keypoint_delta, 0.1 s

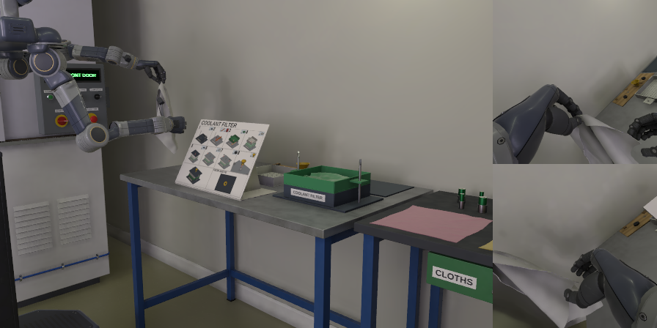R -344 162 2099, -38 9 92, 92 0 39, 37, tips 15 21 124, 21 73 126, 4 73 126, -13 74 121, -27 76 109. L -397 -22 2157, 49 85 20, -78 53 -33, 0, tips 14 -39 124, 22 -51 126, 9 -54 127, -13 -47 122, -28 -49 109. Base. Camera 1270, 0 17 99, 100 1 0

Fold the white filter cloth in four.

R495502512496499498505499502t500500500i500500500r500500500l500500500 Lt508457474i497525487m496515491r500500500l500499500 B500500500
